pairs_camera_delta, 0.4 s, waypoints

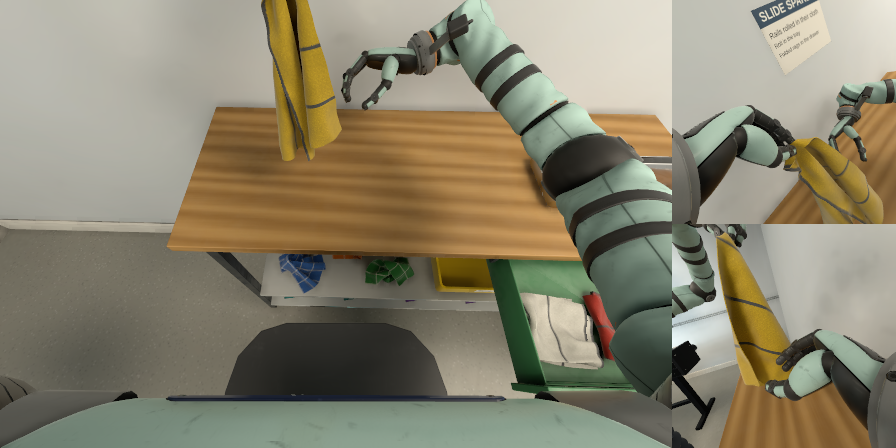R 38 -218 453, -53 85 9, -83 -53 18, 24, tips 13 21 105, 18 58 105, 4 58 105. L -79 -294 282, 38 33 86, -35 91 -20, 0, tips 14 -37 103, 19 -46 105, 4 -45 104. Base. Head 0 55. Camera 1354, 0 -47 -88

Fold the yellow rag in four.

R: position x=-20 y=+18 z=-7 rotation rx=-1.1 ry=-1.6 rz=-4.2 thumb thumb_x=+0 thumb_y=+0 thumb_z=+0 middle middle_x=+0 middle_y=+0 middle_z=+0 | L: position x=-1 y=+0 z=-1 thumb thumb_x=+1 thumb_y=-15 thumb_z=-7 index index_x=-3 index_y=+12 index_z=-6 middle middle_x=+0 middle_y=+5 middle_z=-3 | base forward=+0 left=+0 turn_left=+0.0 | head pan=-0.1 tilt=+0.0
